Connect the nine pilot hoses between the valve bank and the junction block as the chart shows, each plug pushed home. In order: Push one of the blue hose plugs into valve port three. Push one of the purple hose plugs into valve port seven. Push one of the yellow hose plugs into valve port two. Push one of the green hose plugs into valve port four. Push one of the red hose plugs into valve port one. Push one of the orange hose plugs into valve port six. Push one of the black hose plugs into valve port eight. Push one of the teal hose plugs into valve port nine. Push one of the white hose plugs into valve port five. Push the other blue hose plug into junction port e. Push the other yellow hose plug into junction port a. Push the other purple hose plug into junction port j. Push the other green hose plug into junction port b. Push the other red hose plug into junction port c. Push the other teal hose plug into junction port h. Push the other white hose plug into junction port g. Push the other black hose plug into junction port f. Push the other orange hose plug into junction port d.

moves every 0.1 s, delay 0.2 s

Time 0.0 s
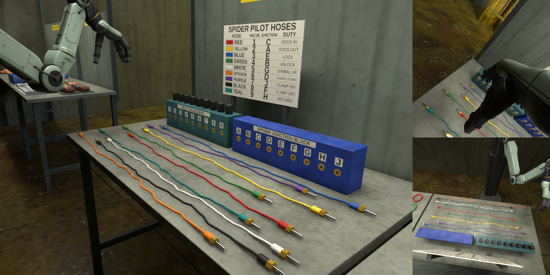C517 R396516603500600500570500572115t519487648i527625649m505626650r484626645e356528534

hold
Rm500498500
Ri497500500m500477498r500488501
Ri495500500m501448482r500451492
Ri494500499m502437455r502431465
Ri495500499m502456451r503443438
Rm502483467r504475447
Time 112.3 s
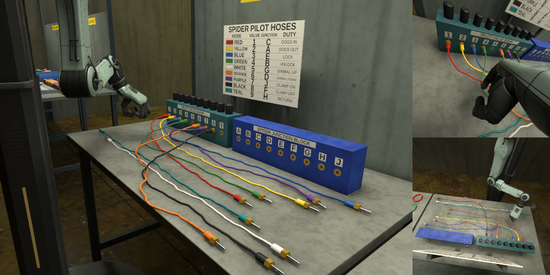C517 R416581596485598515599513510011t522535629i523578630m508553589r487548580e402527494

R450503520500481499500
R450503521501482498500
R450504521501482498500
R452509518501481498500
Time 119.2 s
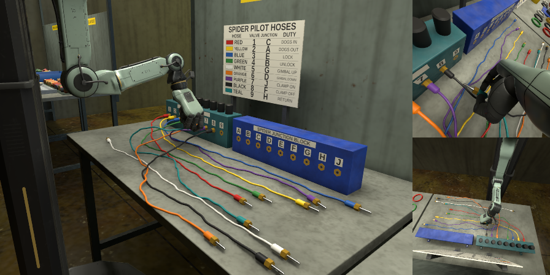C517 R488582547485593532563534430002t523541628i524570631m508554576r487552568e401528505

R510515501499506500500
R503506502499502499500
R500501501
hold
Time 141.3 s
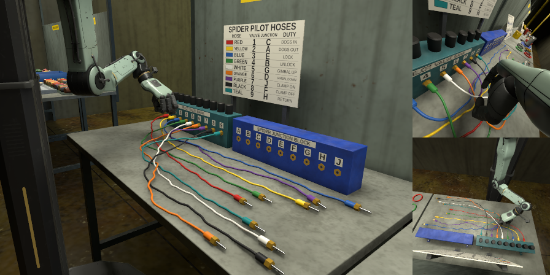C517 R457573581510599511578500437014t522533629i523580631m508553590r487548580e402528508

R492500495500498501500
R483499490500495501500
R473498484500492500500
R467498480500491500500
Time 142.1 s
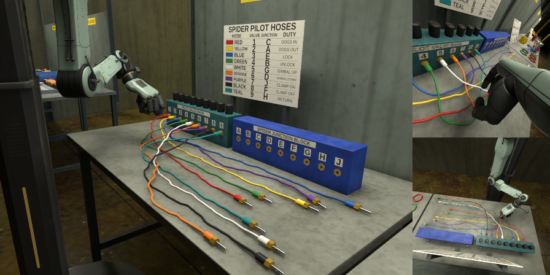C517 R440572571507599512587500451014t522533629i523580631m508553590r487548580e400527491

hold
hold
hold
B500500503
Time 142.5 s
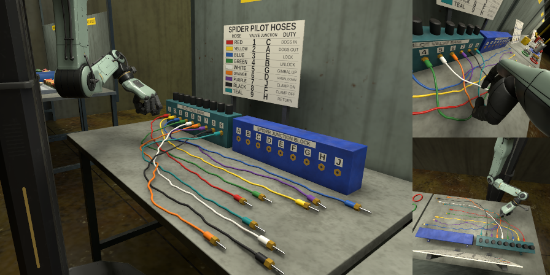C517 R440572571507599512588500452014t522533629i523580631m508553590r487548580e400526490

B500500508
B500500516
B500500524
R500500501 B500500531
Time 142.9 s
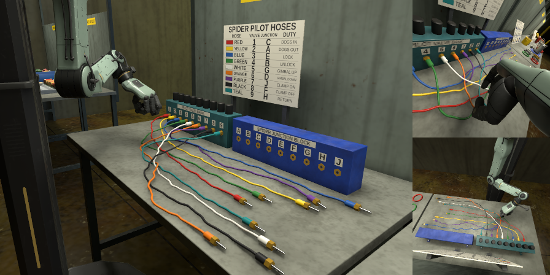C517 R438572572506599513589500454014t522533629i523580631m508553590r487548580e400526490

B500500536
B500500542
B500500548
R499500500 B500500553
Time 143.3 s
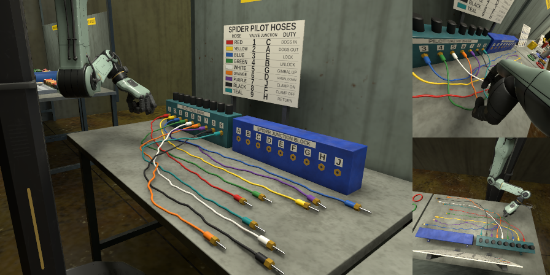C517 R430572578505599513593500464014t522533629i523580631m508553590r487548580e401526492

B500500557
B500500561
B500500563
B500500566
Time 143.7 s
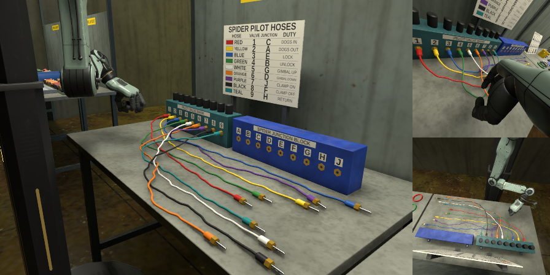C517 R415572585503599514598500480014t522533629i523580631m508553590r487548580e402526495

B500500567
B500500568
B500500567
B500500566
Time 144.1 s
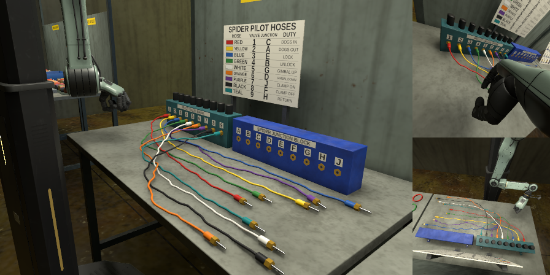C517 R394572590499599514600500503014t522533629i523580631m508553590r487548580e402526499

B500500564
B500500562
B500500559
B500500555
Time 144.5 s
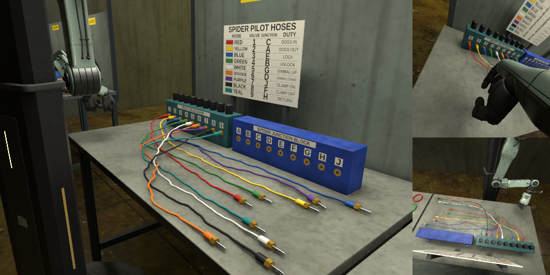C517 R376572591497599514597500523014t522533629i523580631m508553590r487548580e401526503

B500500550
B500500545
B500500539
B500500533
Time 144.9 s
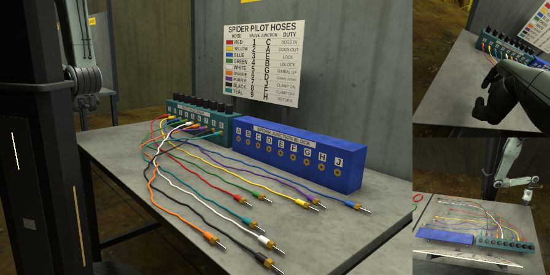C517 R363572589495599513593500537014t522533629i523580631m508553590r487548580e400526506

B500500526
R501500500 B500500520
B500500512
B500500505
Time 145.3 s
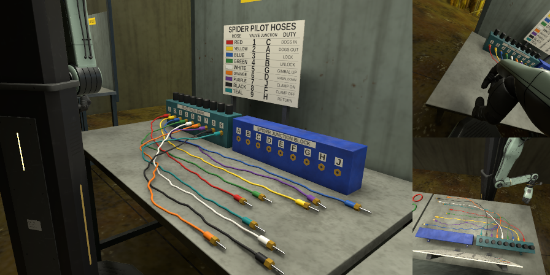C517 R356572587494599513590500543014t522533629i523580631m508553590r487548580e399526507

B498500499
B492500494
B484500489
B478500485
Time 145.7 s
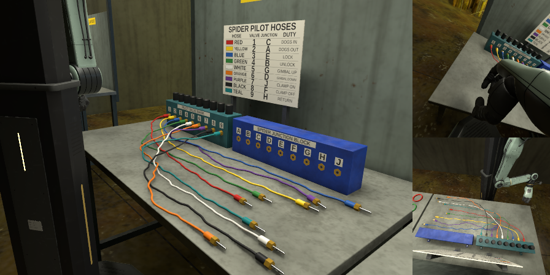C517 R356572586494599512590500544014t522533629i523580631m508553590r487548580e399526506

B472500481
B466500477
R501500500 B460501473
B455501470
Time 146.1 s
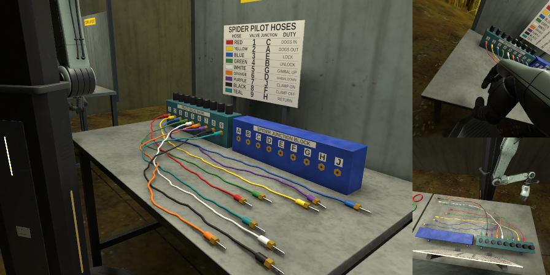C517 R357572575494599513592500539014t522533629i523580631m508553590r487548580e396526493

B451501469
B447501466
B443502463
B440502461
